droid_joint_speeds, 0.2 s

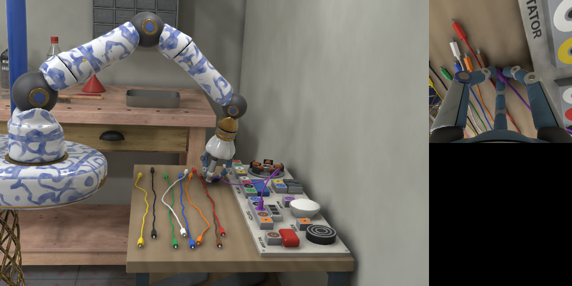R joints -36 54 -18 83 36 58 39, 495 266 17, -24 18 -95, 75 -59 -30, 14, tips 0 -18 146, 12 6 147, -12 7 146. Torso joints 530. Base. Camera 666 -1264 562, -10 96 -27, 99 13 6

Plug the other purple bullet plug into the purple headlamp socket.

[0.04, -0.06, 0.02, 0.00, 0.00, 0.11, -0.02, 1.00, 0.000, 0.053, -0.022, -0.032, -0.023, -0.026, 0.057, -0.036, -0.024, 0.000, 0.000, 0.000, 0.00]
